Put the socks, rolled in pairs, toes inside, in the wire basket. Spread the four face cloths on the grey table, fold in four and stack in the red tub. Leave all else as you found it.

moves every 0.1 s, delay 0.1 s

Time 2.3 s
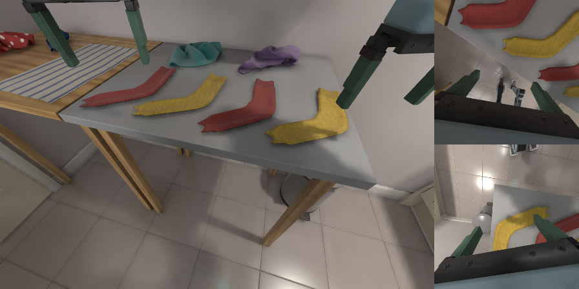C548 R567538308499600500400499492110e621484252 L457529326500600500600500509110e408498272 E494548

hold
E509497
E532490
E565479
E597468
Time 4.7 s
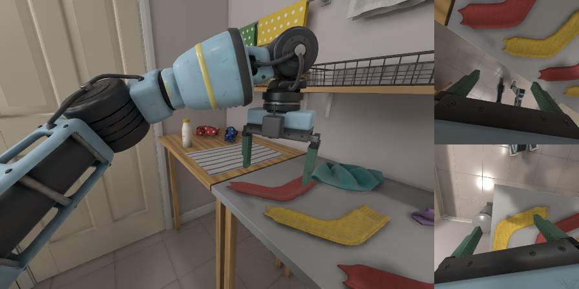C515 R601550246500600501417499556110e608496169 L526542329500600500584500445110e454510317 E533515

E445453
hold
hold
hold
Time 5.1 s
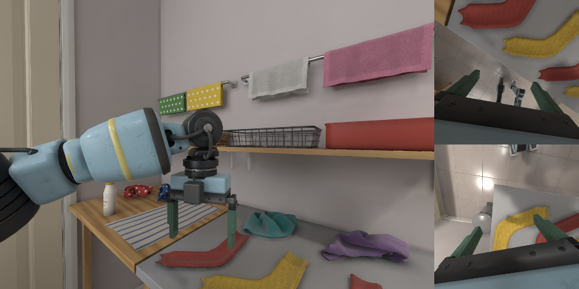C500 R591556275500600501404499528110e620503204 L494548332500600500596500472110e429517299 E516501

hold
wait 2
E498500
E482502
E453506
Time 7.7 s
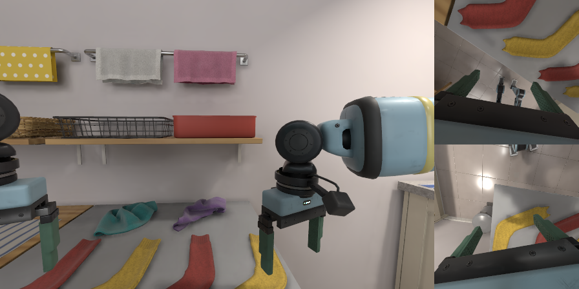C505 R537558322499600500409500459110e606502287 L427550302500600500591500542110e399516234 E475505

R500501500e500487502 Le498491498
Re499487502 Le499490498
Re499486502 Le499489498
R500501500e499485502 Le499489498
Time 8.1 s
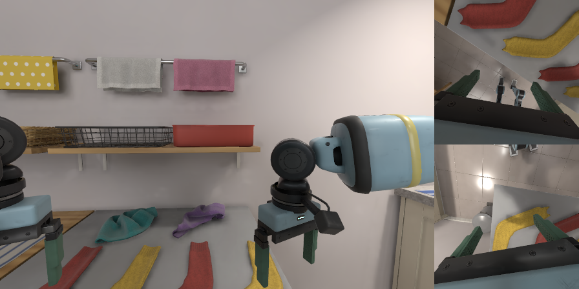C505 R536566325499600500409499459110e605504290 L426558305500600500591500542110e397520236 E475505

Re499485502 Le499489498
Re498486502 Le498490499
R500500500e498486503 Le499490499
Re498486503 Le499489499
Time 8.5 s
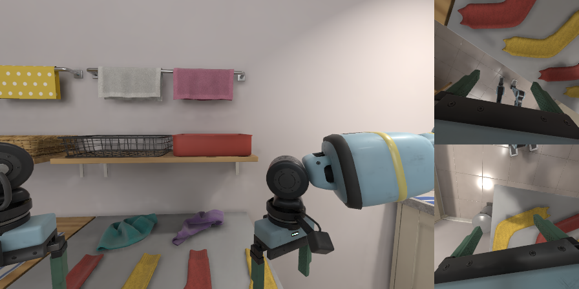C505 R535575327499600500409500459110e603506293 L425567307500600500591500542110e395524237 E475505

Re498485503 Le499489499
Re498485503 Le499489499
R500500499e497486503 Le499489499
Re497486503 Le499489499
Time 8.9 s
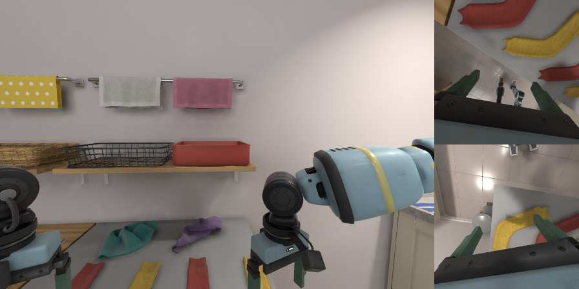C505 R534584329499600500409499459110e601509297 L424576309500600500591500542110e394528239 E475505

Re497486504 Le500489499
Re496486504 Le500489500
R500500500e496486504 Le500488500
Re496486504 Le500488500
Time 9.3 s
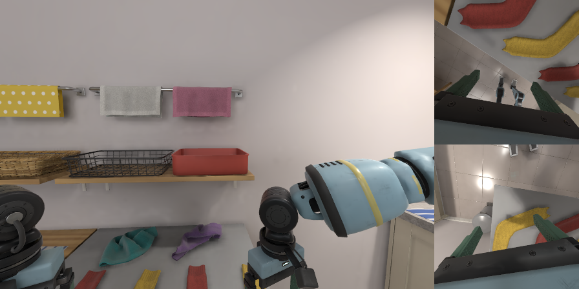C505 R533593331500600500409500459110e599511300 L423585311500600500591500542110e393532241 E475505

Re495485504 Le501488500
Re495487503 Le501489500
R500499500e497490502 L500499500e501492500
Re498493502 Le501494500
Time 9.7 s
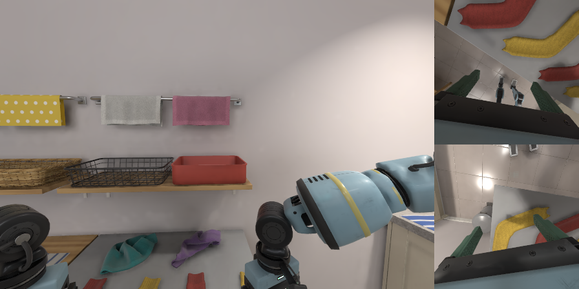C505 R532602334500600500409500459110e596514305 L422594314500600500591500542110e392536243 E475505

hold
R500499500e498495501 L500499500e501496500
Re498495500 Le501496500
hold
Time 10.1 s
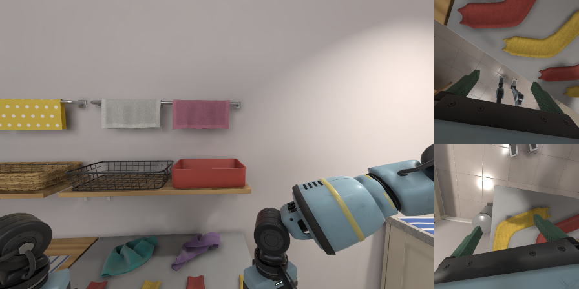C505 R532606335500600500409500460110e594516307 L421598315500600499591500542110e392538244 E475505

hold
hold
hold
hold
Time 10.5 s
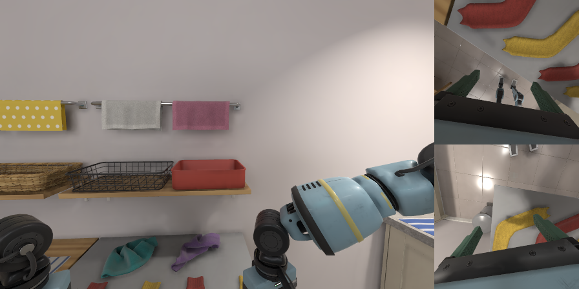C505 R532607335499600500409500459110e594516307 L421598315500600500591500542110e392538244 E475505

E501503
E510520
E524549
E541584
E555612
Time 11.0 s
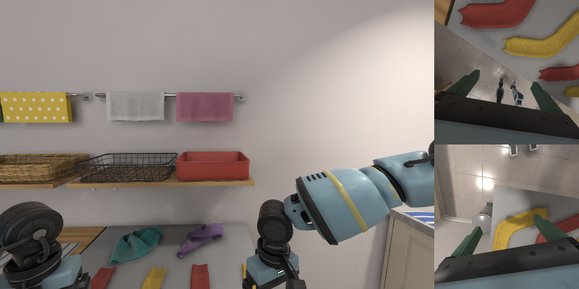C509 R536605334499600500407500463110e597514303 L424596318500600500592500538110e392536248 E477509

E563628
E563629
E556613
E541584
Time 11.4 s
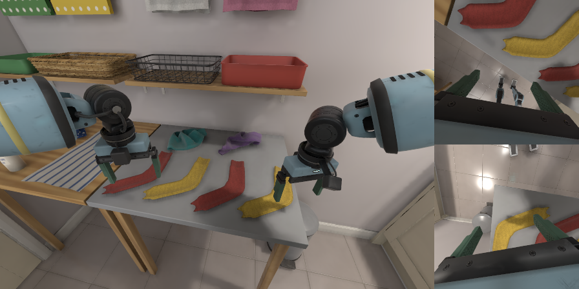C539 R561593324500600500401500487110e613502279 L450585337500600500599500514110e401524278 E492539

hold
hold
hold
hold
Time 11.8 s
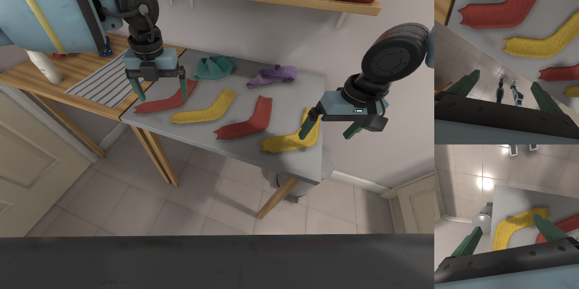C555 R574587319500600501400500501110e619496267 L465579347500600500600500500110e409519295 E500555

hold
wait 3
R501499500
R504498500
R508497501501500499500
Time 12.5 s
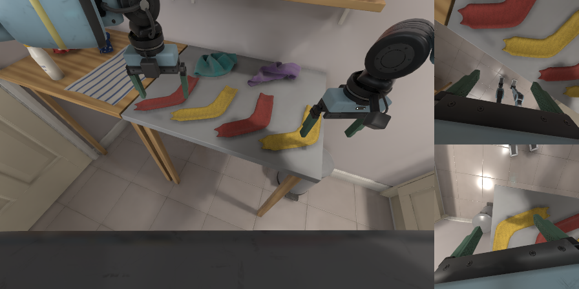C556 R575587319500600500400500501110e619496267 L466579347500600500600500500110e409519296 E500556

R512495502
R516493502502500499500e505496491
R519492501502500498500e506494488
R522491501502499497500e507495487
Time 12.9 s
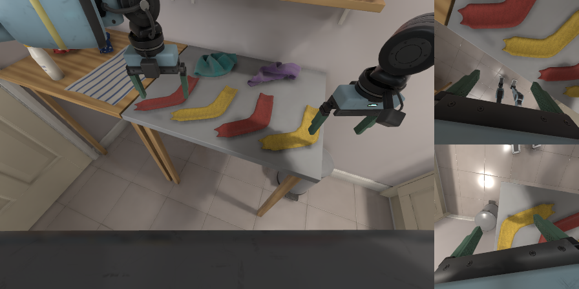C556 R581585320501600503400501502110e621496264 L466579348500600500600500500110e409519296 E500556

R526490500502499497500e509497484
R528489499502500498500e510496481
R530489498502500498500e510497480
R532487497502500497500e511498478
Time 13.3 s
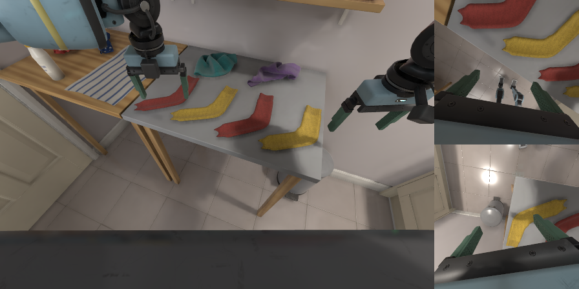C556 R592580320505600506400505501110e625494257 L466579348500600500600500500110e409519296 E500556

R533488495502500498500e512500477
R534489494502499498500e513502476
R535490491502499498500e513504475
R534492489501499499500e513505474
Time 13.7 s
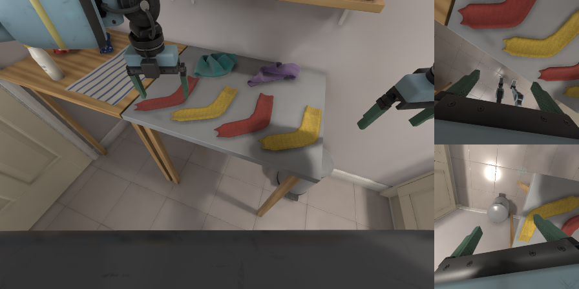C556 R607575317508599509400508500110e631495246 L466579348500600500600500500110e409519296 E500556

R533493488501498499500e513508474
R532496487500497499500e513511474
R529499485500496500500e513513475
R526501485500496501500
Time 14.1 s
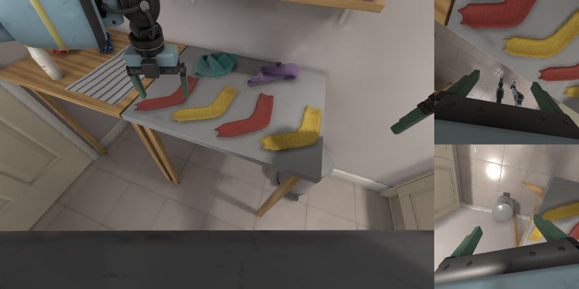C556 R622572311508599511400508497110e637498235 L466579347500600500600500500110e409519296 E500556

R523504485500495502500
R520507486499494503500
R516509487499493503500e510522483
R511512489499492503500e511527485
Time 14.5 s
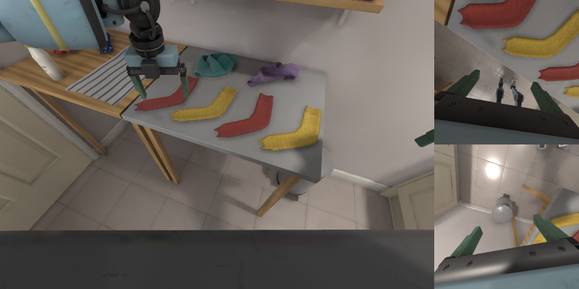C556 R632575305503599511401504488110e642506225 L466580348500600500600500500110e409519296 E500556

R507514491499490503500e510529489
R504515493499488503500e508527492
R499516495499487504500e507528496
R495516498500487504500e506529499
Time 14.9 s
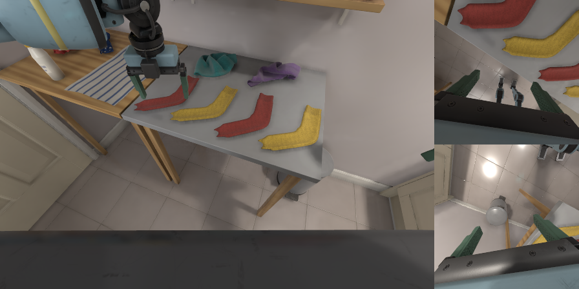C556 R634581301496599510404499472110e646518219 L466579347500600500600500500110e409519296 E500556

R492515502500486504500e505528502
R489515504499484503500e503525509
R487513506500483502500e502523512
R485512507500483502500e502522512
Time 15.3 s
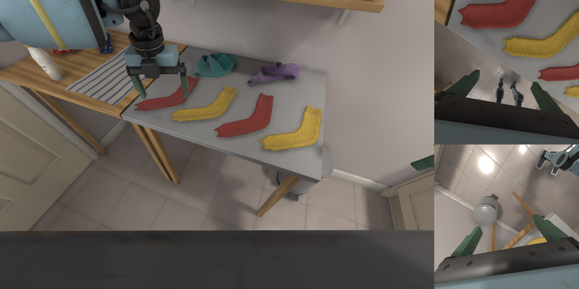C556 R630588301488599508414493450110e648530221 L466579347500600500600500500110e409518296 E500556

R484508509501482502500e500519516
R482508510500482501500e500519517
R482505511500482500500e499516519
R482503512501482499500e498511520
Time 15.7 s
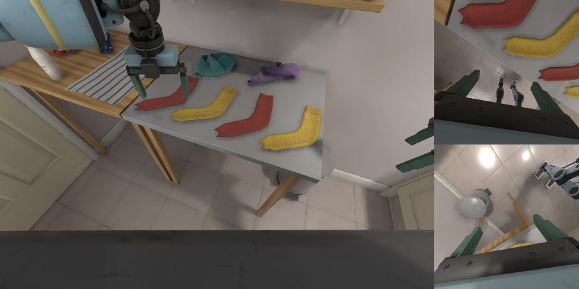C556 R623592306484599505431492428110e648540227 L466579348500600500600500500110e409519296 E500556

R483502512501482499500e497507521
R483500512501482498500e496506521
R484497512501483498500e496504519
R485496511501484497500e495501520
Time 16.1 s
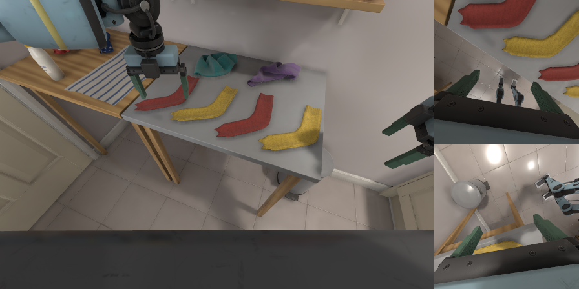C556 R615592311486599502453495412110e647543236 L466579347500600500600500500110e409519296 E500556

R487495511501485497500e495498519
R488495510501486497500e495498517
R490495509501487496500e495498516
R491494508501488496500e495496515
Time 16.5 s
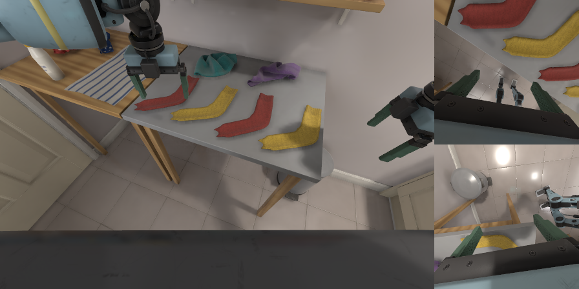C556 R610590316490600500474498403110e645543244 L466579347500600500600500500110e409519296 E500556

R492494508501489496500e495494514
R493494507500490497500
R495494506500492497500
R496495505500493497500
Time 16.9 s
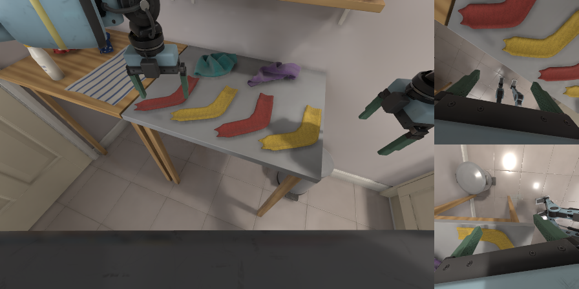C556 R607587319496600499491499400110e643541250 L466579347500600500600500500110e409519296 E500556

R497496504501494497500e498495505
R498497503501496498500e498494504
R498497502500497499500
hold
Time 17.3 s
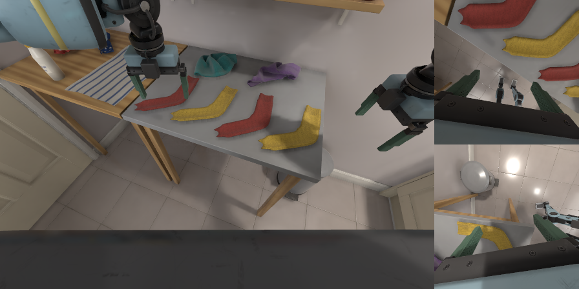C556 R605586321500600500498500400110e642540253 L466580348500600500600500500110e409519296 E500556

hold
hold
L498500496
L494500491
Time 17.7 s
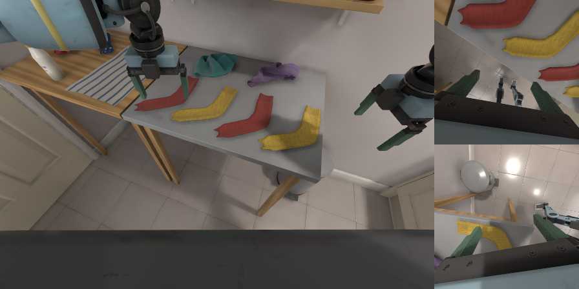C556 R605586321500600500499500400110e641540254 L466580347500600500600500500110e409519296 E500556

L489500484
L485500477
L481501471
L478501467
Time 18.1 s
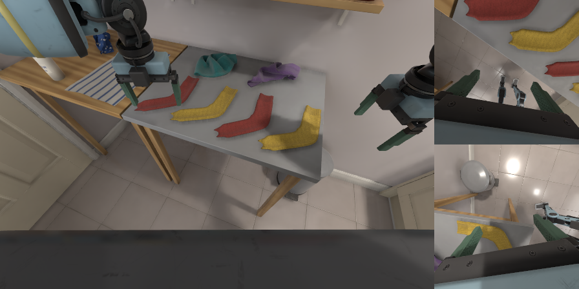C556 R605586321500600500499500400110e641540254 L460580339500600500600500500110e402518292 E500556

L476501465
L476501464
L477501465
L478501466e472502474
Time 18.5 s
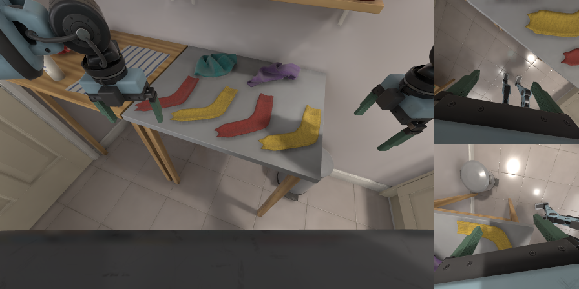C556 R605586321500600500499500400110e641540254 L450581324500600500600500500110e388519283 E500556

L481501470e477500476
L484501475
L488500483
L492501489
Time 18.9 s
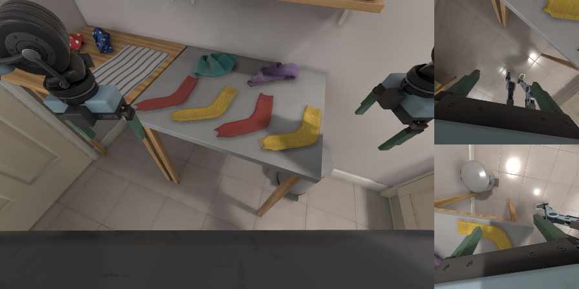C556 R605586321500600500499500400110e641540254 L442581311500600500600500500110e377519272 E500556

L496500495500500500500
hold
L500500500
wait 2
B502502498
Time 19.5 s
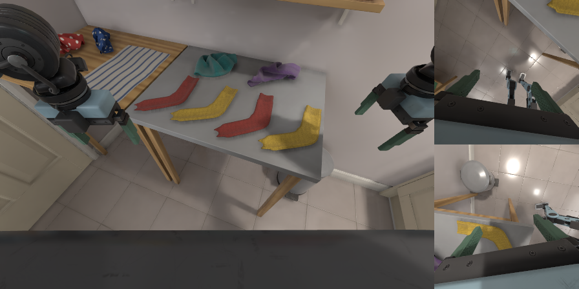C556 R605586321500600500499500400110e641540254 L440581309500600500600500500110e374520269 E500556

B506506495
B510511491
B514515488
B518519484
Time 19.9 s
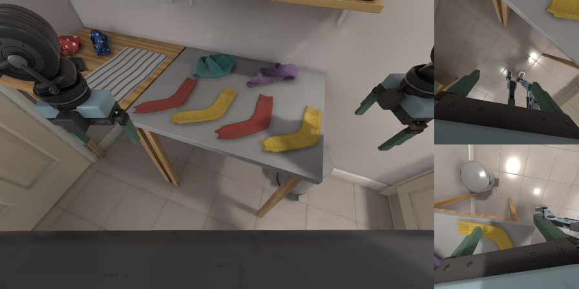C556 R605586321500600500499500400110e642540254 L440581309500600500600500500110e375520268 E500556

B521523481
B524526479
B527529477
B529531474
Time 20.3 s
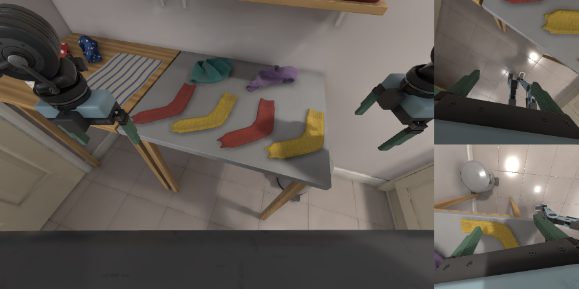C556 R605586321500600500499500400110e643540254 L440581309500600500600500500110e375520267 E500556

B531533472
B533534471
B534536470
B534536470
